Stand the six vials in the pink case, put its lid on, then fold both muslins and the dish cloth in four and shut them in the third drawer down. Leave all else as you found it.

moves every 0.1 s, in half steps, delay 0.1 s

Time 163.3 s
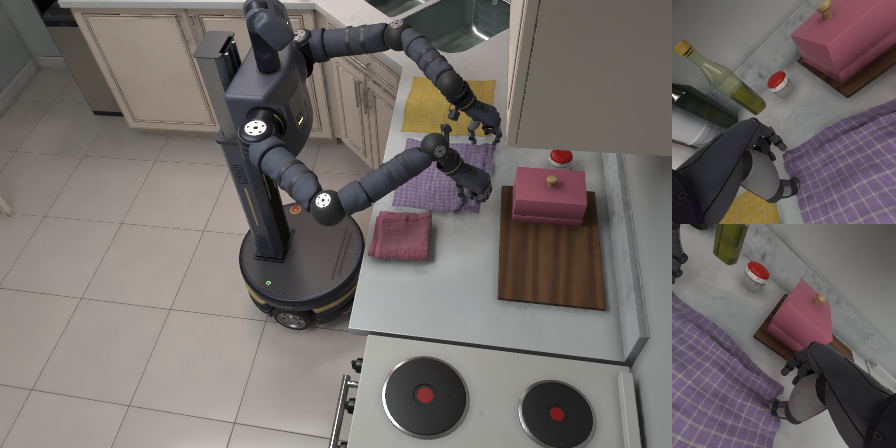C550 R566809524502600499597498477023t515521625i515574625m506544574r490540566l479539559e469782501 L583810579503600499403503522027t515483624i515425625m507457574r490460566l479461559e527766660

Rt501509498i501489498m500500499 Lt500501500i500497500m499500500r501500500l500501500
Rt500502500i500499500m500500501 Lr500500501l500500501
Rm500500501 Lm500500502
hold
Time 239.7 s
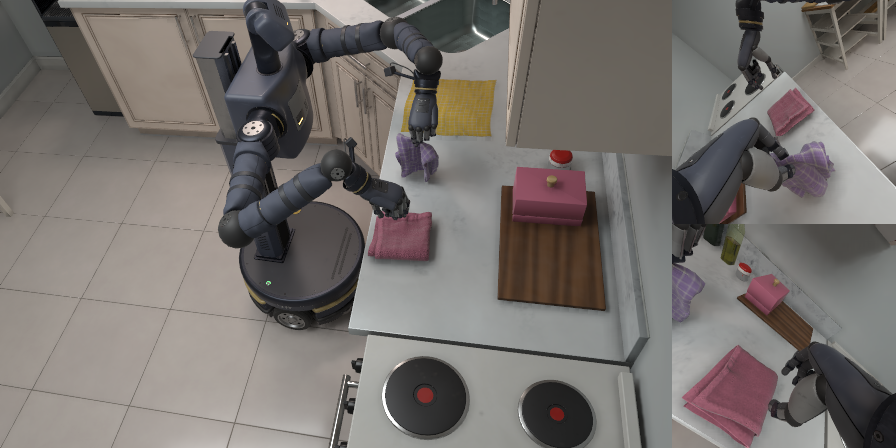C550 R509783493508600500599492487026t515518624i515575625m506544575r490540566l478539560e412776484 L530783556500600499524501597000t515465624i517451625m506455563r490457556l478458551e523759653

L500502498496500501500
L497506494492498501500
L497512490488498504500
L497516490484500504500e510522515
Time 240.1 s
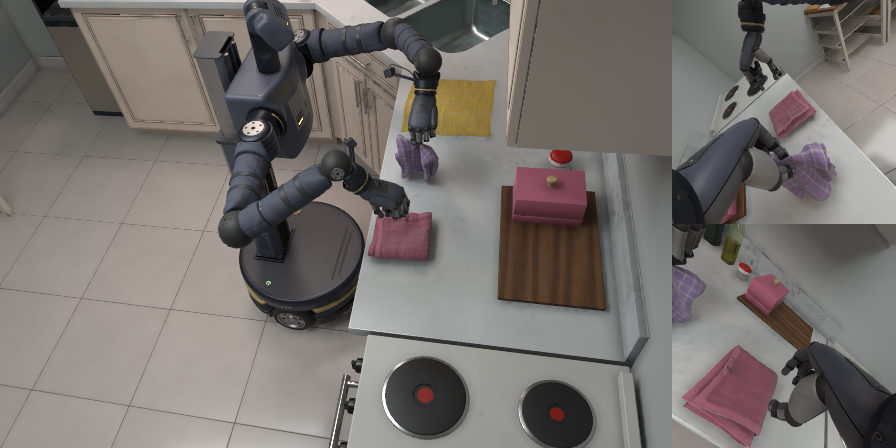C550 R509783493508600500599492487026t515518624i515575625m506544575r490540566l478539560e412776484 L530784555499600495523505597000t515465624i517451625m506455563r490457556l478458551e524760654

L499516494482500505500e511524523
L500516498482500505500
L501518504481500505500
L501518508481500505500
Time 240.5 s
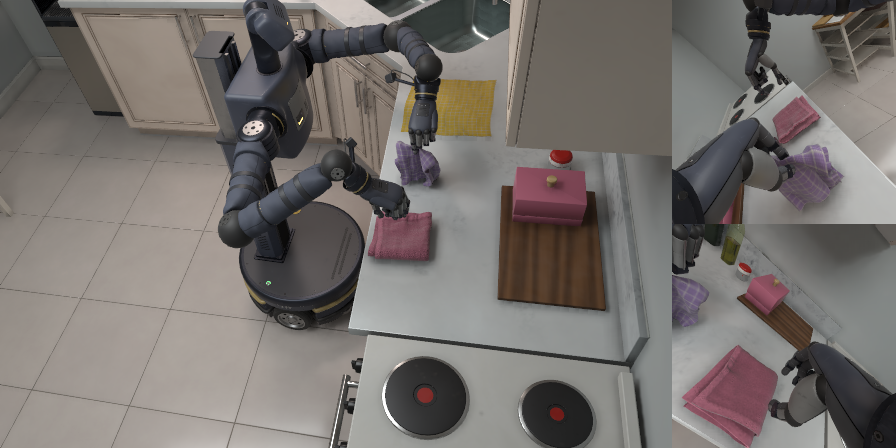C550 R509783493508600500599492487026t515518624i515575625m506544575r490540566l478539560e412776484 L530788553495598483523518596000t515465624i517450625m506455563r490457556l478458551e526765658

L504518512482500505500
L504518514482500505500
L502520516484500504500
L503520518486500502500
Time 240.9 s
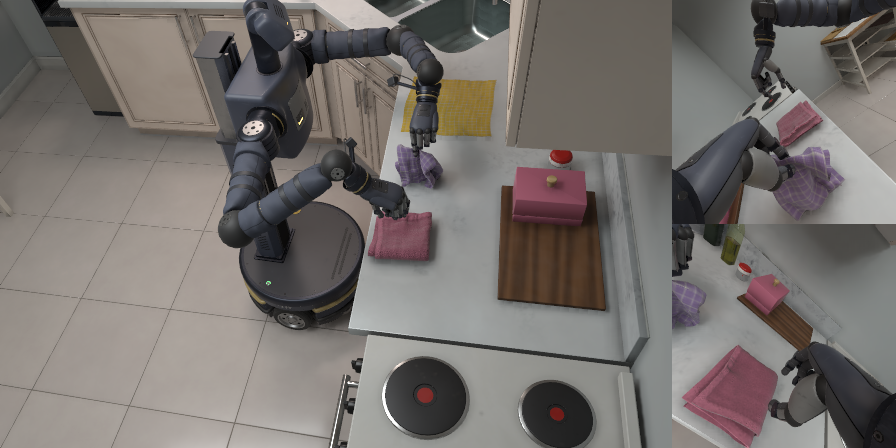C550 R509783493508600500599492487026t515518624i515575625m506544575r490540566l478539560e412776484 L530792555492595469522531592000t515465624i517450625m506455563r490457556l478458551e528774665

L505520519486500502500
L505520521486500504500
L503520522484500504500
L505520519486500504500
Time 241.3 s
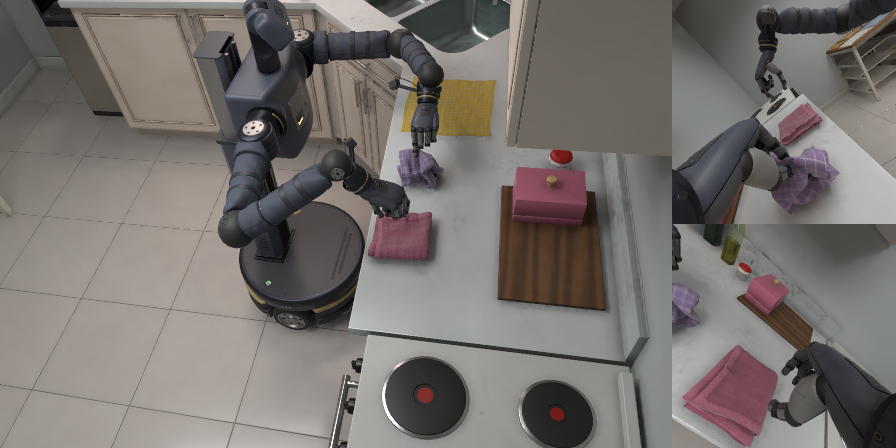C550 R509783493508600500599492487026t515518624i515575625m506544575r490540566l478539560e412776484 L531796559491591460521541589000t515465624i517450625m506455563r490457556l478458551e529782673

L505520519488500504500
L503518520490500503500e496526529
L505518521492500501500e496522527
L505520521494502501500e494524527
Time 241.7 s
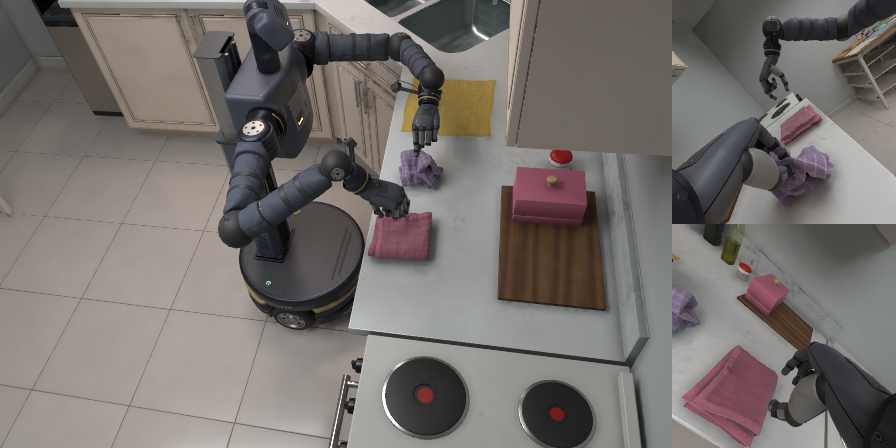C550 R509783493508600500599492487026t515518624i515575625m506544575r490540566l478539560e412776484 L532800563489587452520549585000t515464624i517450625m506455563r490457556l478458551e528790680

L505518521492500503500
L503518520492500503500
L503518520494500501500
L505518521494500501500
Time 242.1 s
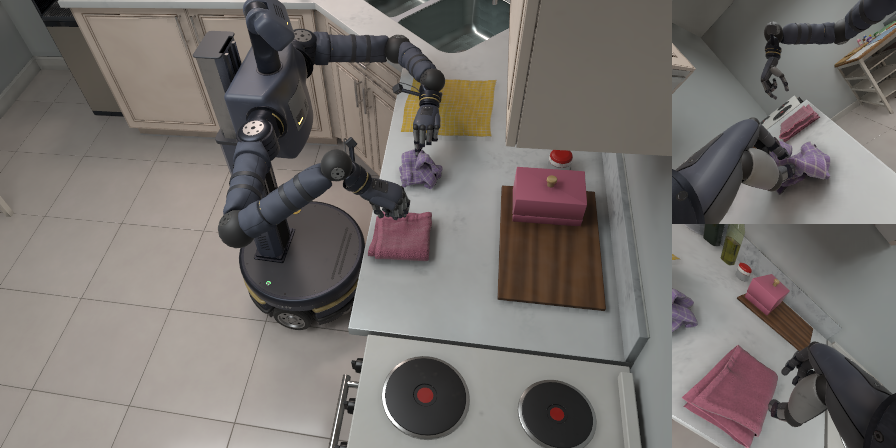C550 R509783493508600500599492487026t515518624i515575625m506544575r490540566l478539560e412776484 L533804567487584448520554582000t515464624i517450625m506455563r490457556l478458551e527795685

L505518521494500503500
L505516521
L505514521498500500500
L503516522496500501500
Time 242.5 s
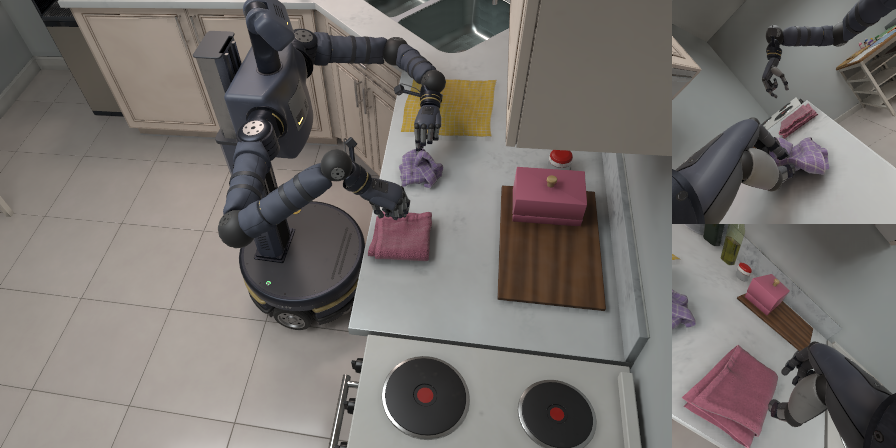C550 R509783493508600500599492487026t515518624i515575625m506544575r490540566l478539560e412776484 L534807572487582445519557580000t515464624i517450625m506455563r490457556l478458551e525800690

L505516521
L505516521498502500500
L505512521498502500500
L505512523
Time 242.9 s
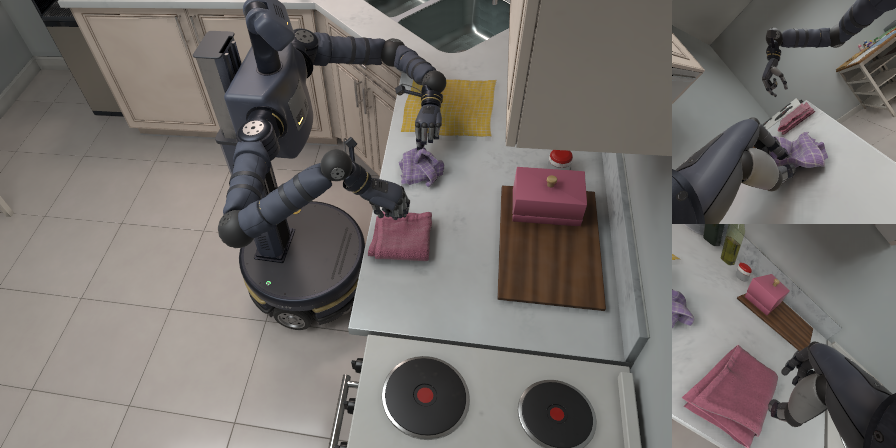C550 R509783493508600500599492487026t515518624i515575625m506544575r490540566l478539560e412776484 L535811576486581443519558579000t515464624i517450625m506455563r490457556l478458551e523804693

L503516524
L504514526
R502492516 L504514530
R501490518 L500496512498500500500 B500500500
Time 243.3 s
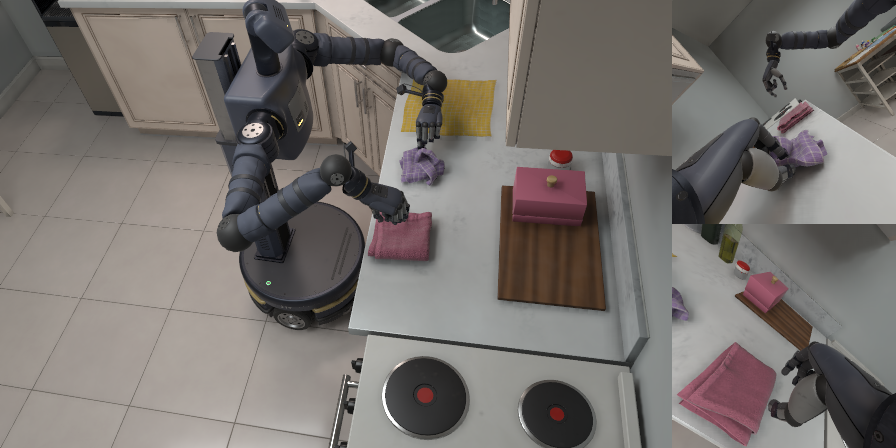C550 R508784490509600500599492486026t515518624i515575625m506544575r490540566l478539560e411775484 L536811577487581443521558579000t515464624i517450625m506455563r490457556l478458551e522805696

B500500500
R500490516 L497496510498500500500
hold
hold
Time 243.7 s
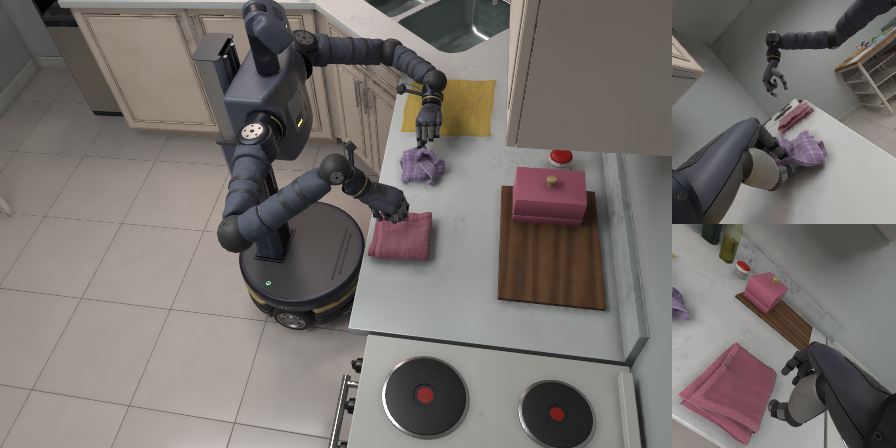C550 R508784491509600500599491487026t515518624i515575625m506544575r490540566l478539560e412776484 L535810578487581443521559578000t515464624i517450625m506455563r490457556l478458551e522806697

L505504509
Le502490502
L507504507498500500500e505484503
Le505480505
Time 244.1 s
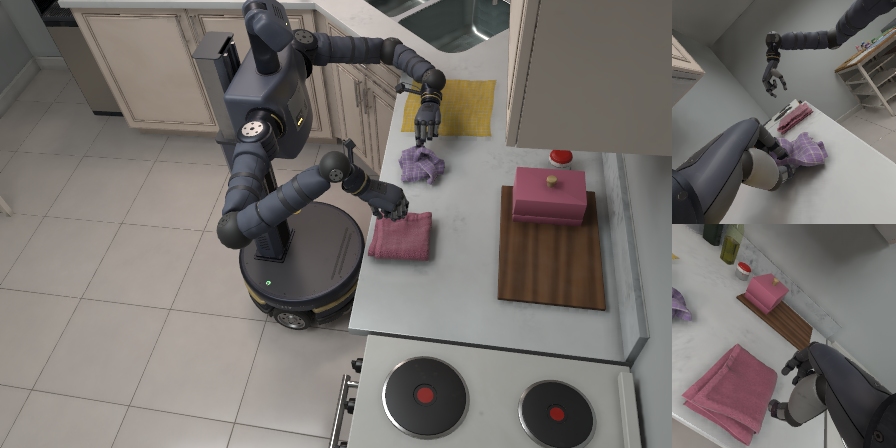C550 R509783493509600500599492487026t515518624i515575625m506544575r490540566l478539560e412776484 L535811579487581443520559578000t515464624i517450625m506455563r490457556l478458551e522805696

hold
R495500495
R498500500
hold
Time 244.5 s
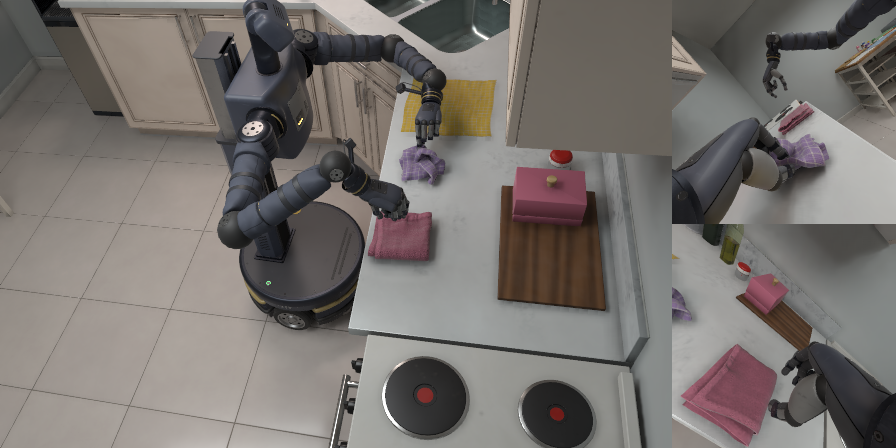C550 R508783492509600500599491487026t515518624i515575625m506544575r490540566l478539560e412776484 L535810578487581442521559578000t515464624i517450625m506455563r490457556l478458551e523802697

R503502504
hold
hold
Le505474507
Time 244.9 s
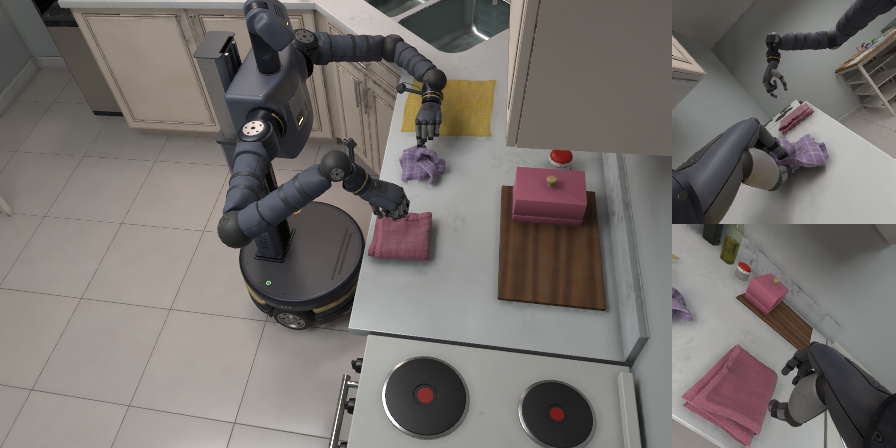C550 R509783492508600500599492487026t515518624i515575625m506544575r490540566l478539560e412776484 L535810578487580442521559578000t515464624i517450625m506455563r490457556l478458551e523802697

Le510450513
L500498502e510442513
Le507446509
Le507448503
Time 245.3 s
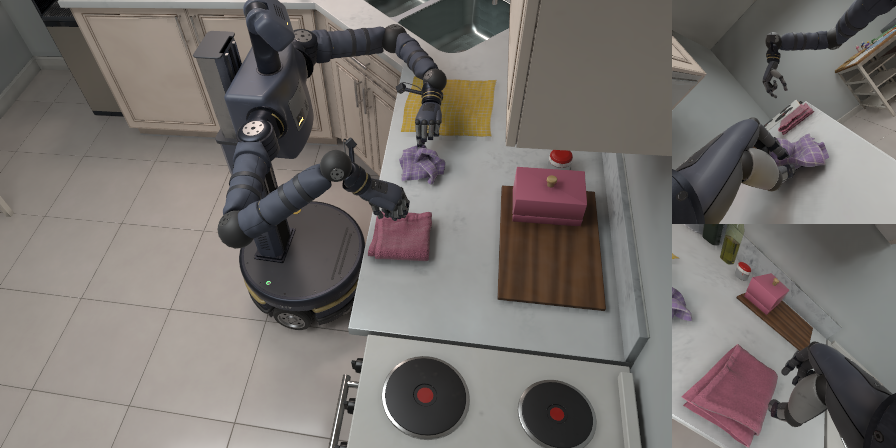C550 R509783492508600499599492486026t515518624i515575625m506544575r490540566l478539560e412776484 L535810579487580442521559578000t515464624i517450625m506455563r490457556l478458551e524794699

L500500500e505448503
Le504446501
Le504448499
Re500500500 Le502462498
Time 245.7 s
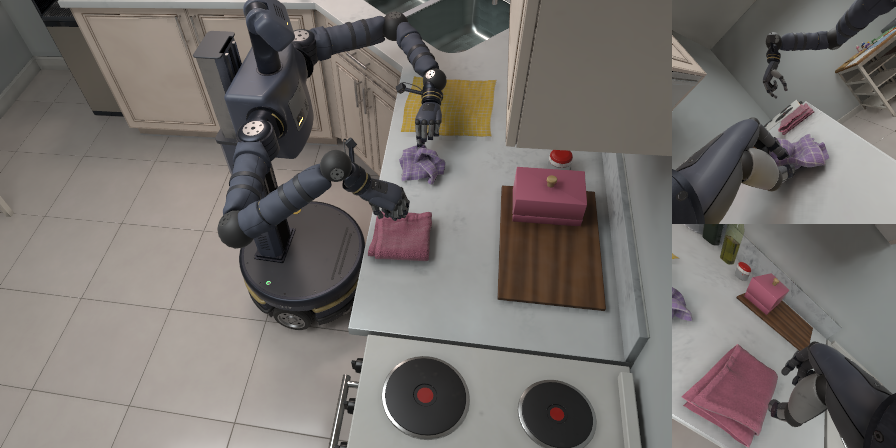C550 R509783492508600499599492486026t515518624i515575625m506544575r490540566l478539560e412776484 L535810579487580442521559578000t515464624i517450625m506455563r490457556l478458551e525782699

hold
hold
hold
R506502513t500505500i500495500
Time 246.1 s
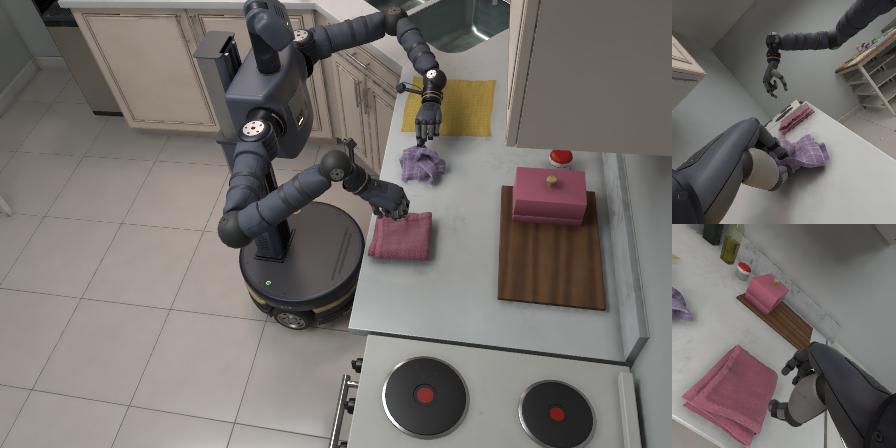C550 R509783492508600499599492487026t515518624i515575625m506544575r490540566l478539560e412776484 L535810579487580442521559578000t515464624i517450625m506455563r490457556l478458551e526778699

R512506527
R521512543t500503500i500498500l501500499
R526514555500500502500t500509498i501491498m500500498r500501498l501500498
R529516558t500502500i500497500m500500499r500501500l501500500
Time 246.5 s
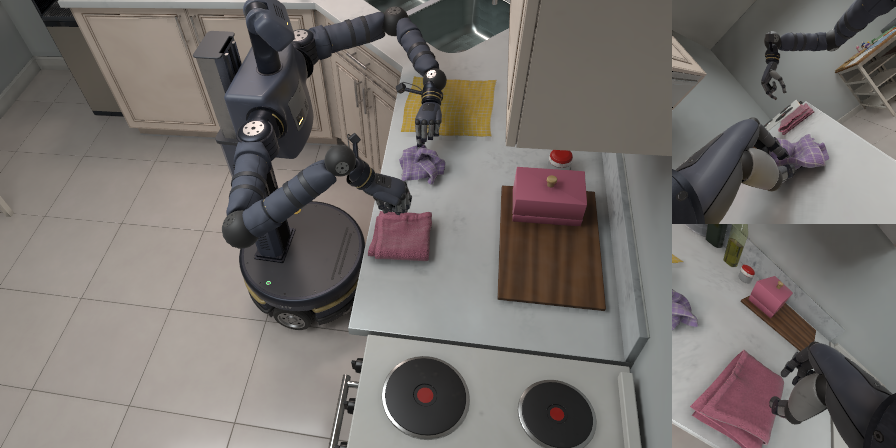C550 R512785499508600499599492487020t515523624i515571625m506543574r490540566l479539560e415776483 L535810578487580442521559578000t515464624i517450625m506455563r490457556l478458551e526778699

R529516558500500502500t501509498i501491498m500500498r500501499l500500499
R527516559t500497501i500503501m500500501r500500501l500500501
R527514561
R529514560500500502500i499505501
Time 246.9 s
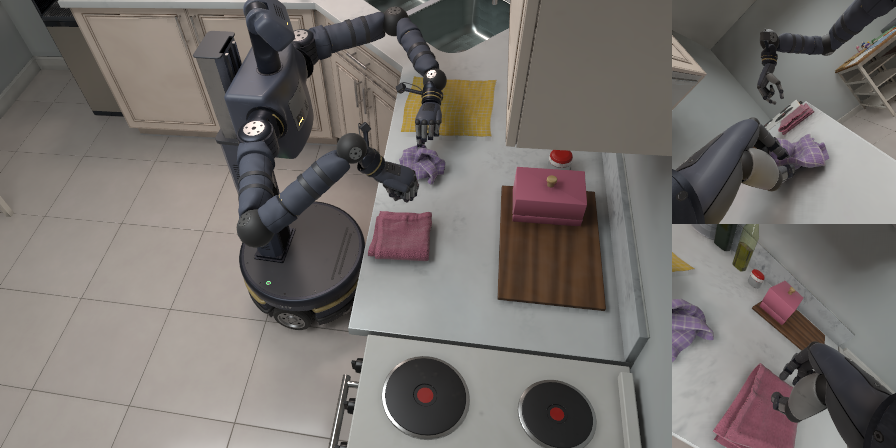C550 R518788512507600500599493487013t515527624i516566625m506543573r491541566l479539559e424776484 L535810578487580442521559578000t515464624i517450625m506455563r490457556l478458551e526778699

R529516560e550494507
R529516558
R527514559498500500500
R524514553
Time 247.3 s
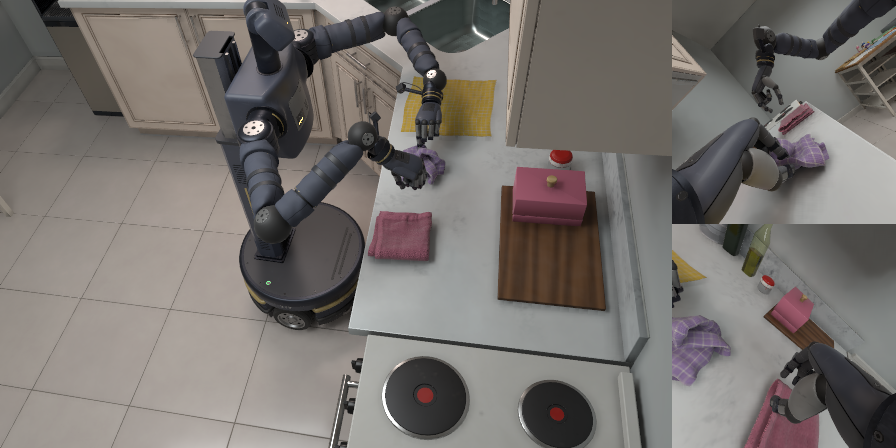C550 R524792525506600499599494486017t515524624i515569625m506543574r491540566l479539560e434775485 L535810578487580442521559578000t515464624i517450625m506455563r490457556l478458551e526778699

R522512543
R515508530500500502500
R509506521 L500500500
hold
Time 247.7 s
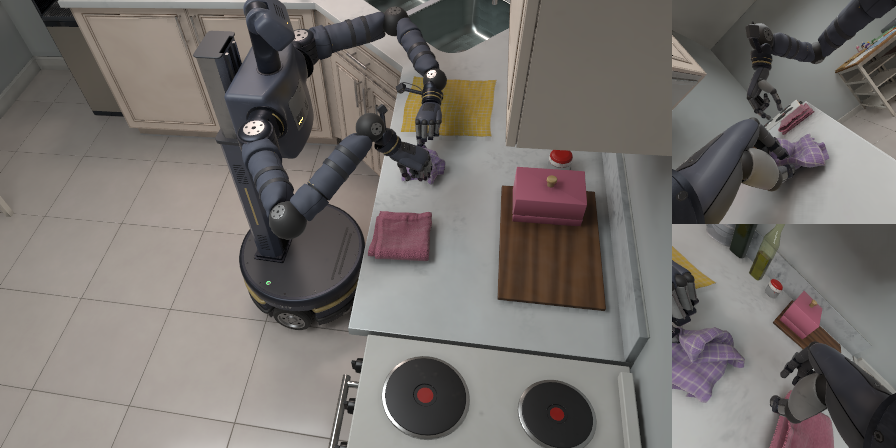C550 R528794534505600499599495486018t515524624i515569625m506543574r491540566l479539560e444776487 L535810579487580442521559578000t515464624i517450625m506455563r490457556l478458551e526778699

hold
R500498500
hold
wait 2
L501502510502502502500t502479493i504520491m500500501r500500501
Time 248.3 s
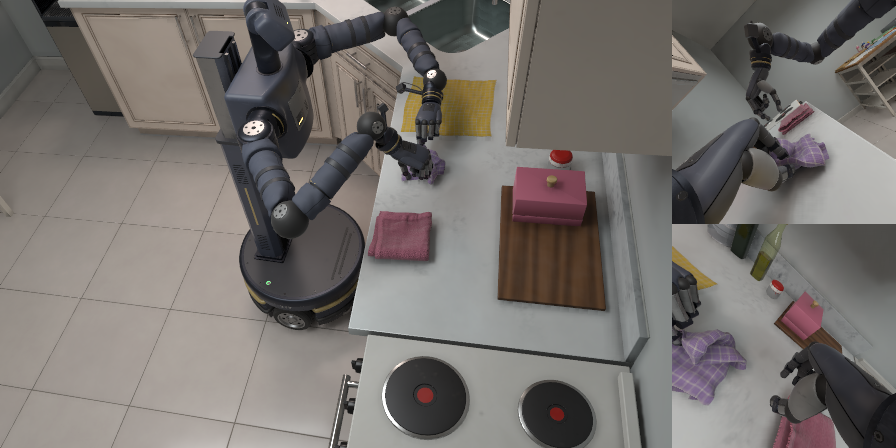C550 R529794534505600499599495486018t515524624i515569625m506543574r491540566l479539560e445776488 L535810579487580442521559578000t515464624i517450625m506455563r490457556l478458551e526778699

L505504518507502503500t501491497i501506497m500501505r500501502l501502503
L507506519506500501500t500504499i499489500m500499507r500502505l501503505
L504504516506500499500t500509500i498484500m500501509r500502508l501502507e497502508
Re500498500 L501502510t500511501i498482500m500501507r500501507e497504507
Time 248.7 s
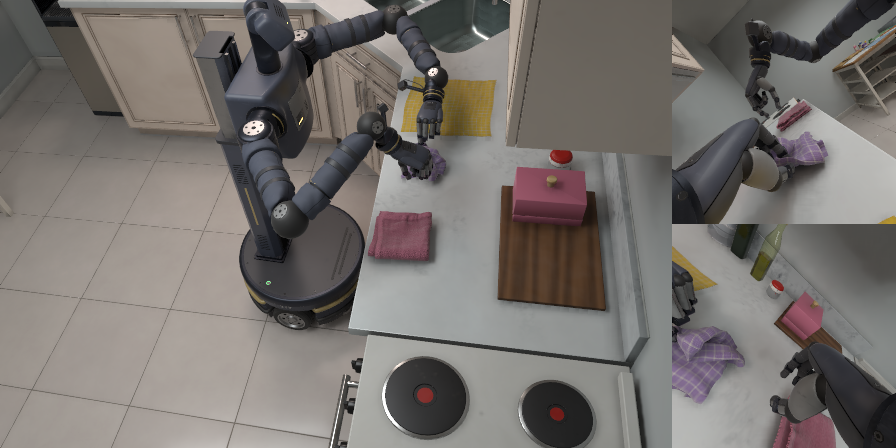C550 R529794534505600499599495487018t515524624i515569625m506543574r491540566l479539560e445776488 L536812582486582445521557580000t515465624i516446625m506455569r490459560l479460555e525777700

Re498494500 L501500506504500499500t500507500i499490500l500500504e500502502
L501498504506500499500t500502500i500497500e500496500
L498498502506500499500r500500501e500498500
L501496504504500497500
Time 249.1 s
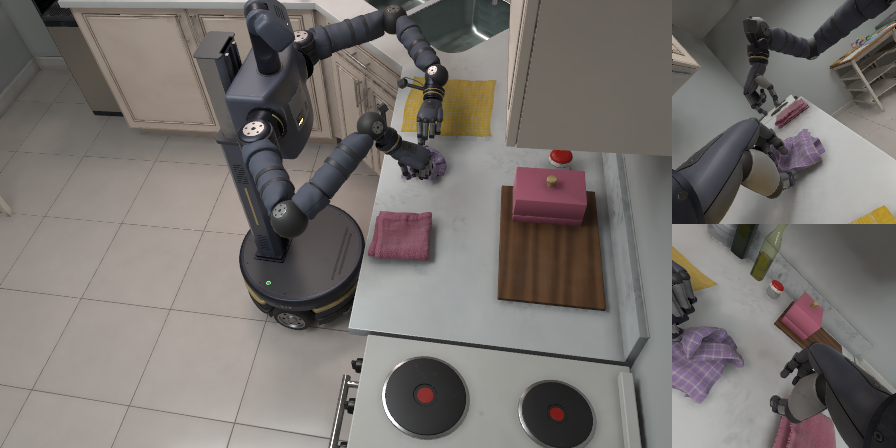C550 R529794534505600499599495487018t515524624i515569625m506543574r491540566l479539560e445775488 L537811583486584448521554582014t515473624i515432625m506456574r490459565l479461560e525777701

L503498508504500497500i500501500
L506496511504500499500t500498500e499500504
L506496515506500499500t500493499i500506499m500500499r500500499l500500499e497504508
L509496519508500499500t500501500i499500500m500500501r500501500l501500500e497500508
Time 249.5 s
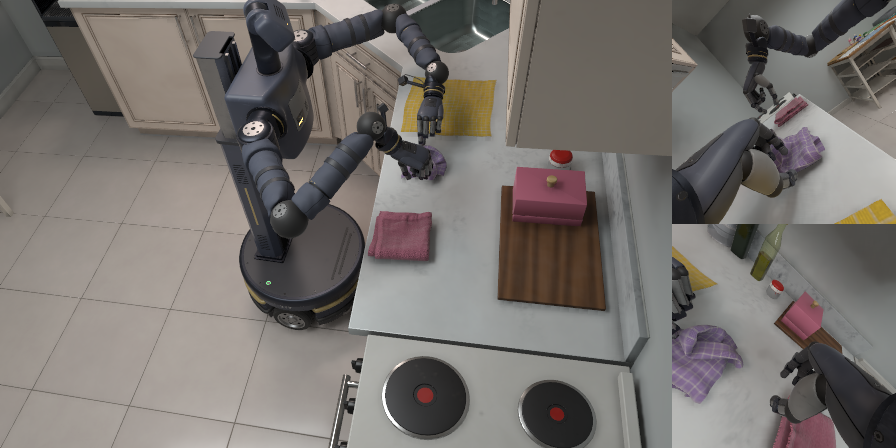C550 R529794534505600499599495487018t515524624i515569625m506543574r491540566l479539560e445775488 L537811585487586451522551583012t515472624i515433625m506456574r490459566l478461560e525776702

L509496523508500499500t500502500m500500501e497496508
L509494523508500497500r500500501e497496508
L510492525510500497500i500499500e496492511
L510490525512500496500e497484507
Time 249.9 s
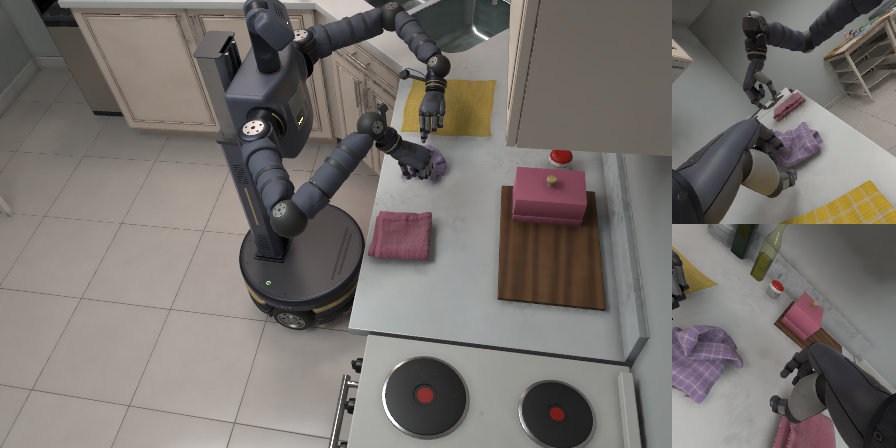C550 R529794534505600499599495487018t515524624i515569625m506543574r491540566l479539560e445775488 L539810590489589456523545586013t515473624i515433625m506456575r490460566l479461560e524776704

R500500500 L511484523514500496500e497474505
L511478521516500496500e498464498
L509474517518500495500e497458494
L505468509518502495500e498456488
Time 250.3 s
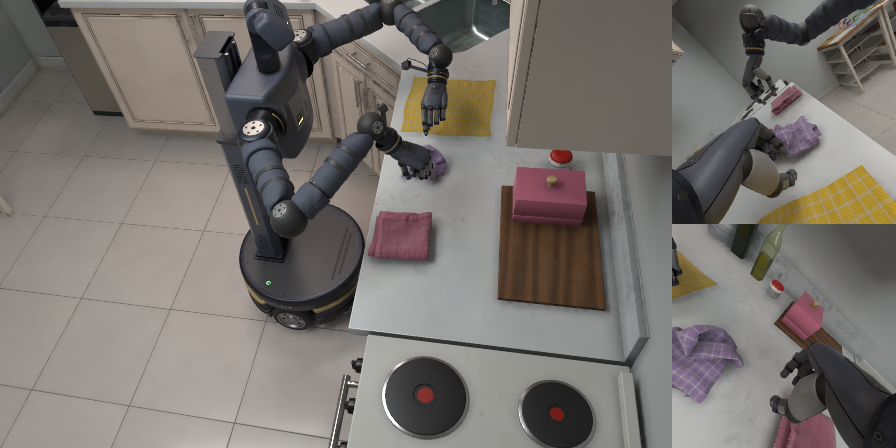C550 R529794534505600499599495487018t515524624i515569625m506543574r491540566l479539560e445775488 L542806596491594466524535591013t515473624i515433625m506456575r490460566l479461560e523771705

L505468505518500495500e499456482
L504476501514500496500e500466484
L500486498510500499500e500476486
L500492500506500499500
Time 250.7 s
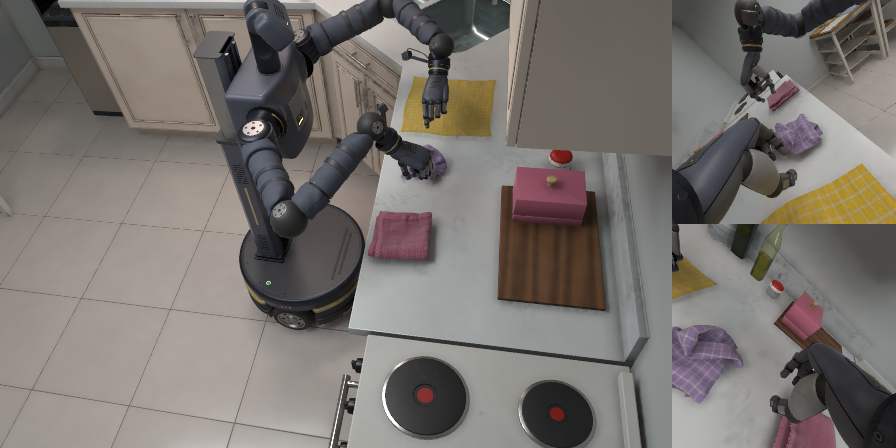C550 R529794534505600499599495487018t515524624i515569625m506543574r491540566l479539560e445775488 L543801597494597477525524594013t515473624i515433625m506456575r490460566l479461560e523762702

hold
hold
hold
R495496491 L499498490504504497500
R491490481 L497496480507510495500
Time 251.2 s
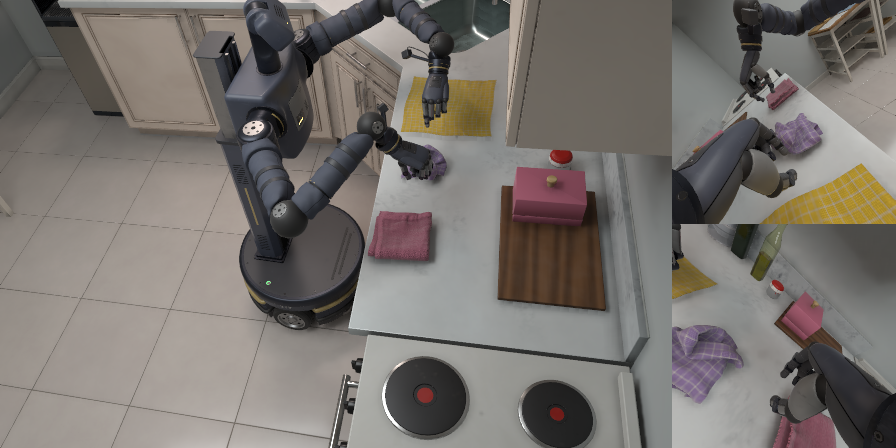C550 R529794534505600499599495487018t515524624i515569625m506543574r491540566l479539560e445775488 L543800597494597478525522594013t515473624i515433625m506456575r490460566l479461560e523761701

R485486468 L493492469511516494500
R482482458 L492492461513520492500
R479480457 L494490456515522492500
R480480458502500500500 L494490458517522491500
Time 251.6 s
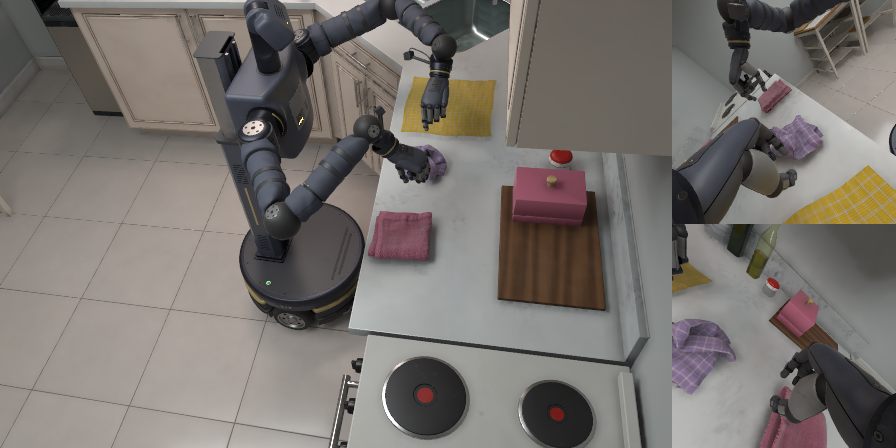C550 R526791528505600499599495486018t515524624i515569625m506543574r491540566l479539560e440775486 L542799591497599486536514592013t515473624i515433625m506456575r490460566l479461560e525758691

R483482464 L492492459517520489500e499474425
R485484470 L492492459515520490500e495476426
R489490477 L494490460515522492500e493482422
R492494485 L494490460515522492500
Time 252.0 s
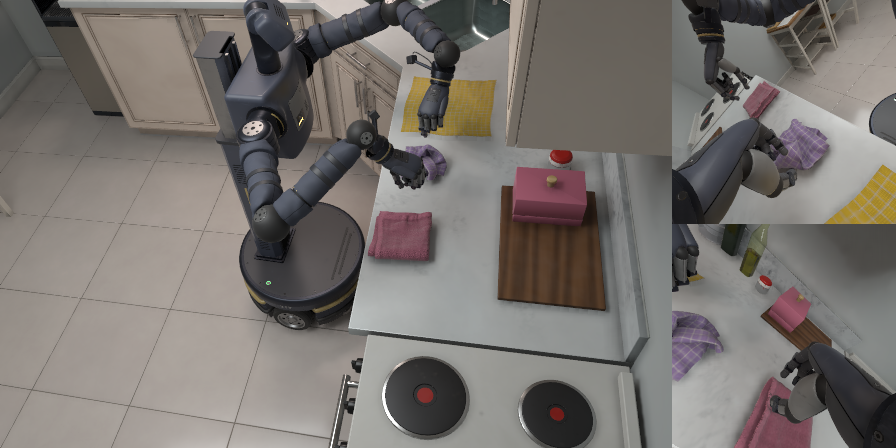C550 R522787520505600500599495486018t515524624i515569625m506543574r491540566l479539560e433774485 L541797582502600498551500586013t515473624i515433625m506456575r490460566l479461560e525754675

R497496492 L494492458515522490500
L492494459515520490500
L488500461517518489500
L486506462514518488500
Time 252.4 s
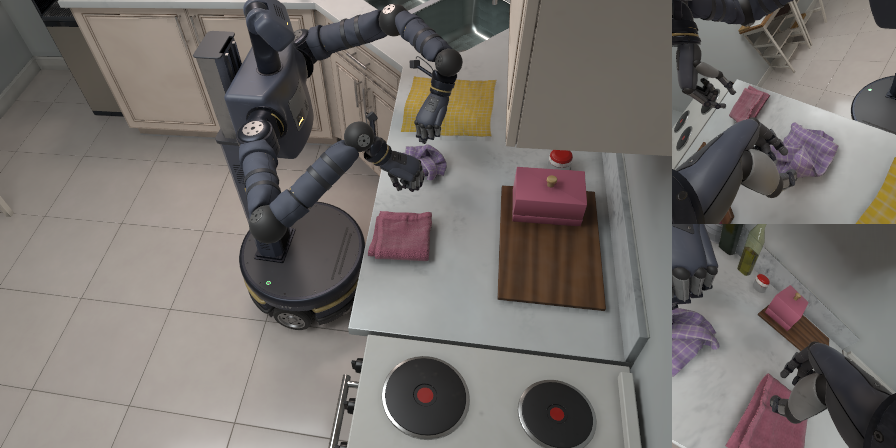C550 R521787518505600500599495486018t515524624i515569625m506543574r491540566l479539560e432774485 L540795574509599509563487576013t515473624i515433625m506456575r490460566l479461560e523752658

L482516462514516488500e483512436
L483524464512512488500e486522443
L485530470510510488500e488524457
L489534479507508491500e495522466
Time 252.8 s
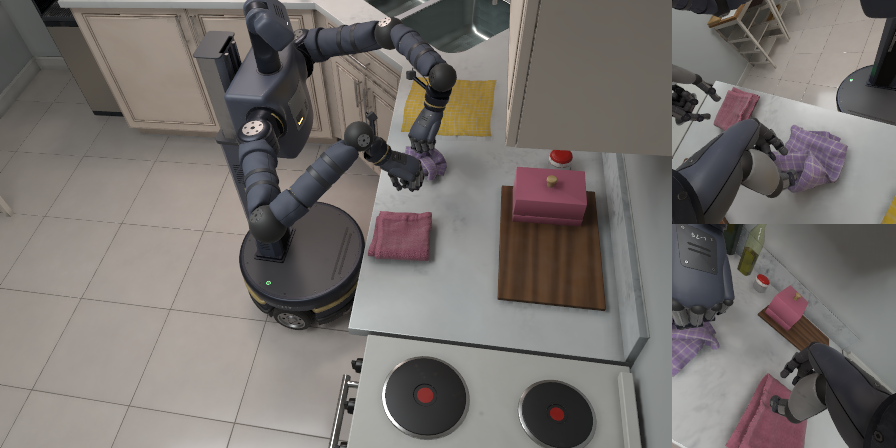C550 R521786518505600500599495486018t515524624i515569625m506543574r491540566l479539560e432774485 L537798566519596518570474566013t515473624i515433625m506456575r490460566l479461560e519754643

L492540489503504495500e504526483
L497544496e510534499
L500540500
L500534500500500500500
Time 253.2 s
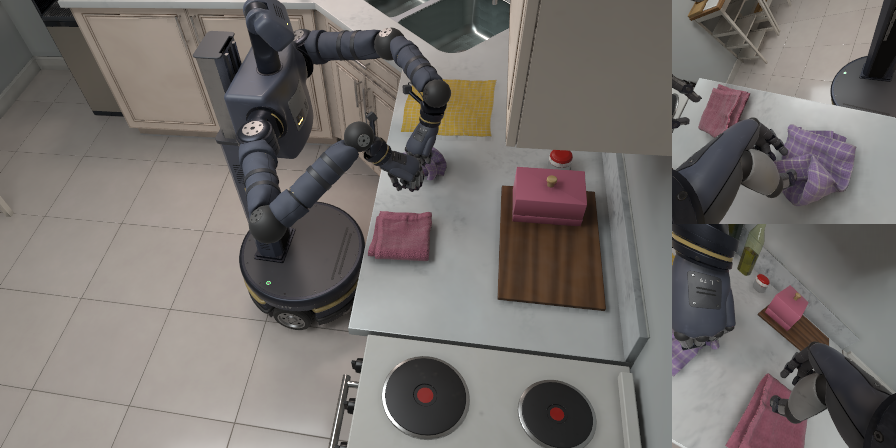C550 R521787518505600500599495486018t515524624i515569625m506543574r491540566l479539560e432774485 L535807563524595521571468563013t515473624i515433625m506456575r490460566l479461560e519760639

L500524500
L498516500
L500508502
hold
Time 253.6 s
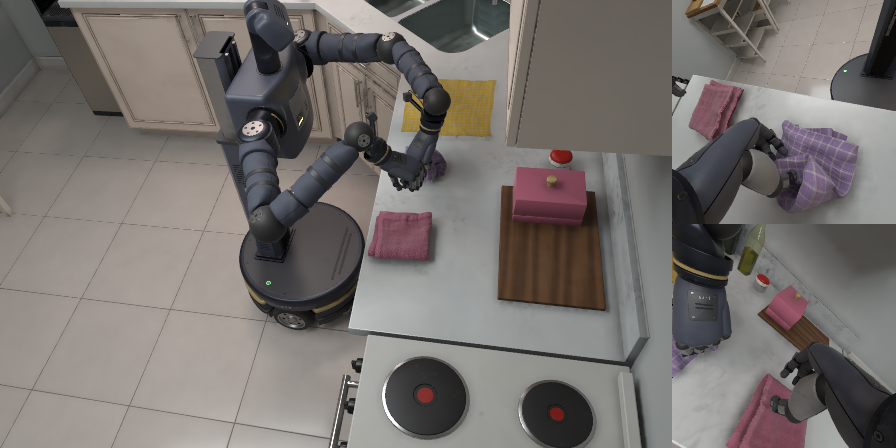C550 R521787518505600500599495486018t515524624i515569625m506543574r491540566l479539560e432774485 L535813563524595521571468562013t515473624i515433625m506456575r490460566l479461560e520763640

hold
hold
L500502500
L500506500
hold
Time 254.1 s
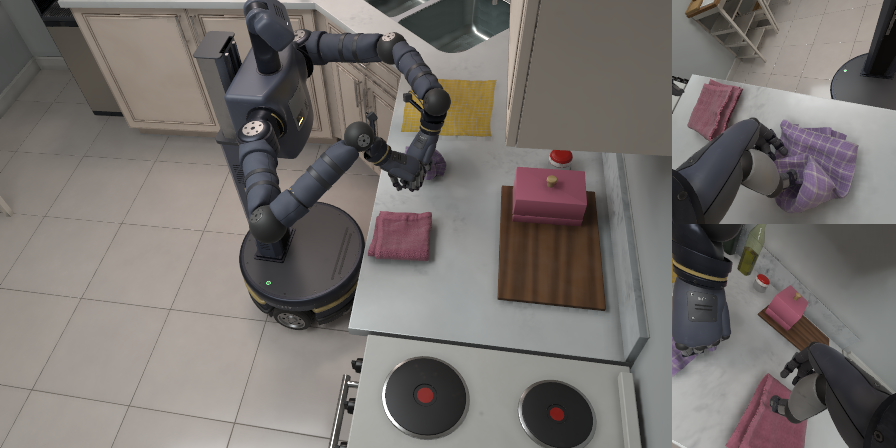C550 R521787518505600500599495486018t515524624i515569625m506543574r491540566l479539560e432774485 L535813563524595521571468562013t515473624i515433625m506456575r490460566l479461560e520763640

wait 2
L500502500i500500501
hold
L500502500
Li500499500
